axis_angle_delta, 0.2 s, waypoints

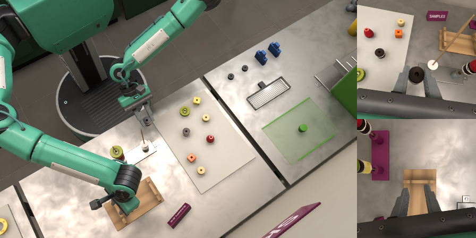R 755 -266 912, 2 -34 -94, -100 -8 1, 30. L 570 -10 923, 70 -6 -71, -10 -99 -1, 28. Base. Camera 956 -197 1936, -29 26 -92, 63 78 2

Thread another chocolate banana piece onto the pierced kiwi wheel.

right position: 0.0 0.0 0.0
left position: -0.7 -7.2 6.0; rotation: -0.09 -0.36 -0.93 0.4; gripper: 2.7
base: 0.0 0.0 0.0
